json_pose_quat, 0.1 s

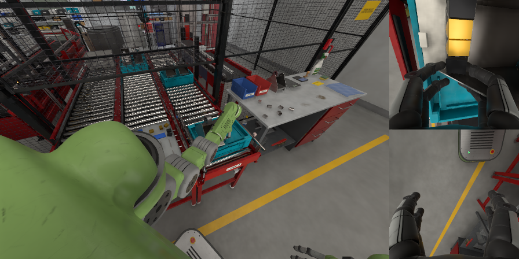R 354 -292 171, 0 0 -100, 0 100 0, 126, tips 18 -74 147, 18 74 147, -18 74 147, -18 -74 147. L 665 330 157, 5 14 -99, 42 90 15, 32, tips 19 24 146, 18 -24 146, -18 -16 144, -18 16 144. Base. Head 43 46. Camera 93 55 844, 51 48 -72, 68 -73 0
{"right": {"position": [0.354, -0.292, 0.171], "rotation": [0.001, 0.000, -1.000, 0.000], "gripper": 0.126, "thumb": [0.018, -0.074, 0.147], "index": [0.018, 0.074, 0.147], "middle": [-0.018, 0.074, 0.147], "ring": [-0.018, -0.074, 0.147]}, "left": {"position": [0.665, 0.330, 0.157], "rotation": [0.009, 0.216, 0.974, 0.074], "gripper": 0.032, "thumb": [0.019, 0.024, 0.146], "index": [0.018, -0.024, 0.146], "middle": [-0.018, -0.016, 0.144], "ring": [-0.018, 0.016, 0.144]}, "base": [0.000, 0.000, 0.000], "head": [0.750, 0.799]}

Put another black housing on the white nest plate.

{"right": {"rotation": [0.000, 0.000, -1.000, 0.000]}, "left": {"gripper": 0.035, "thumb": [0.019, 0.025, 0.146], "index": [0.018, -0.025, 0.146], "middle": [-0.018, -0.019, 0.144], "ring": [-0.018, 0.018, 0.144]}}
